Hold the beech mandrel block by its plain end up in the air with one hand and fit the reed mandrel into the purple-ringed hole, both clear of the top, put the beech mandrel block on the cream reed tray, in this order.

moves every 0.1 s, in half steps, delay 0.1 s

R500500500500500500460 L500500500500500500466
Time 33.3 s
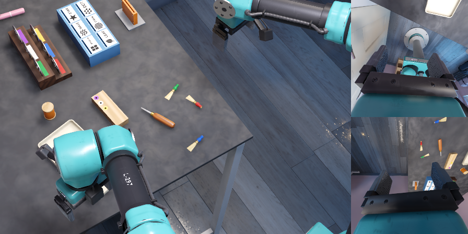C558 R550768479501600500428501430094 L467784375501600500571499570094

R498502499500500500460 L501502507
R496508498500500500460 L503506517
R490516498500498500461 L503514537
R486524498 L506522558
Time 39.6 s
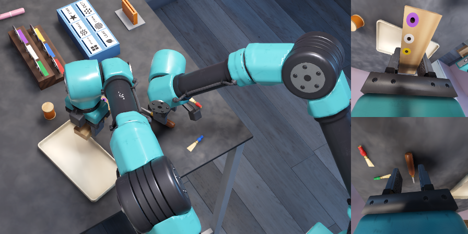C558 R509830460500600500448500415040 L461810437500600500584500446040

R499536497
R498536499
R498530499
R500518500
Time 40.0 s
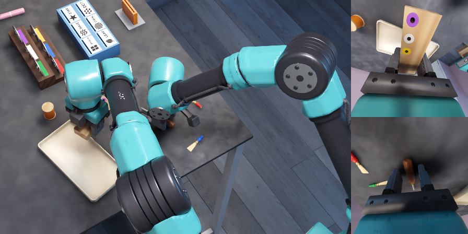C558 R508837460500600500448500415040 L461810437500600500584500446040

R500508500
hold
hold
R500498500500502500460
hold
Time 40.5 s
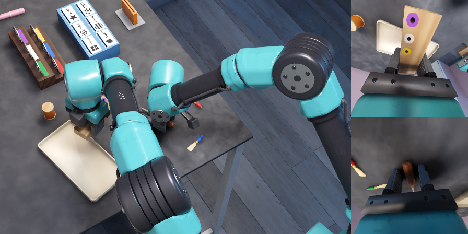C558 R508838460500600500447500415040 L461810437500600500584500446040

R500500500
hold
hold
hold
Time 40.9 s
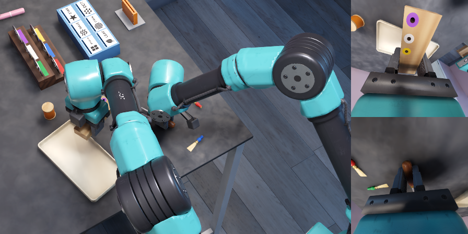C558 R508838460500600500447500415017 L461810437500600500584500446040

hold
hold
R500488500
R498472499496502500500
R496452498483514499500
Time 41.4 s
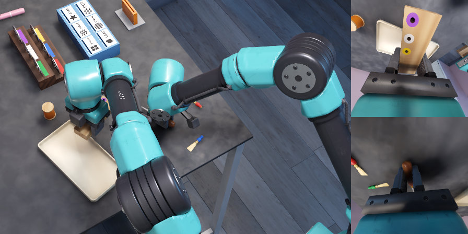C558 R508835460500600499446499416016 L461810437500600500584500446040

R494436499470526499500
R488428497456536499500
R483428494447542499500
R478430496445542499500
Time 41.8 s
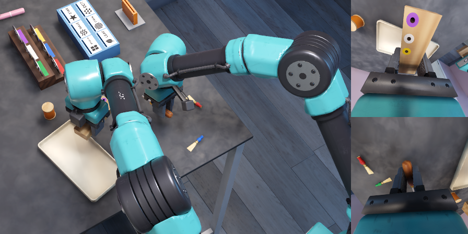C558 R506820459496595470427477436017 L461810437500600500584500446040

R474432499445542500500
R471434500445544500500
R471436502445544499500
R466438502445544499500
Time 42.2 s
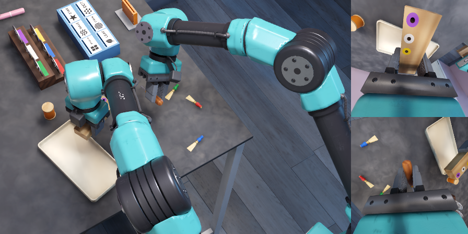C558 R500805459481576438412459477016 L461810437500600500584500446040

R462442502445544500500
R462446502446544501500
R459448503446544501500
R457452502445546500500
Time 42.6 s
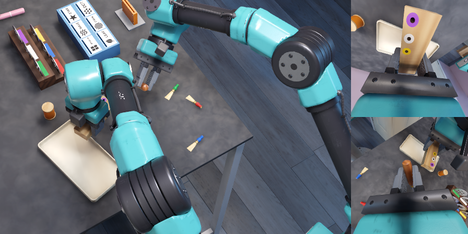C558 R493794459460552424411458518016 L461810437500600500584500446040

R454458503445544500500
R453462502445544500500
R453468500445544499500
R454474498447544499500
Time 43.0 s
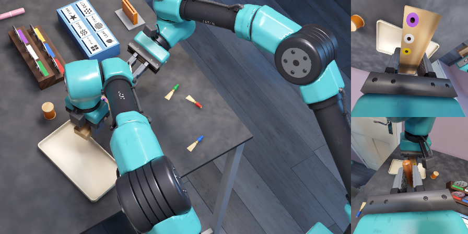C558 R481784459432517429427478564016 L461810437500600500584500446040

R455482497452542499500
R453490491462532500500
R451498486474520499500
R463504485487510498500
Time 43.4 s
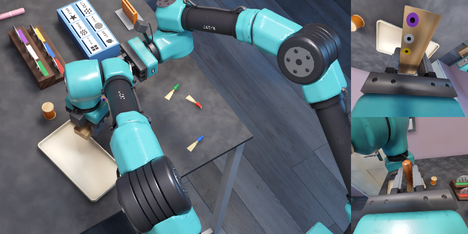C558 R471782457417499444444499583016 L461810437500600500584500446040

R479504488 L500500500500502500500
R490504493
R495502497
hold
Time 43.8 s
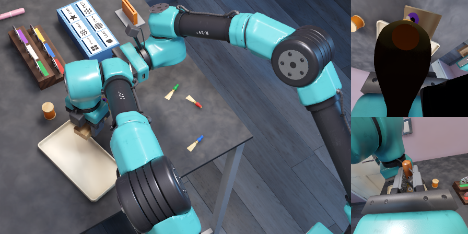C558 R468782455416498446446500584016 L461810437500600500584500445040

hold
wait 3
R504502495497500501500
R509506491
R505510494499500502500
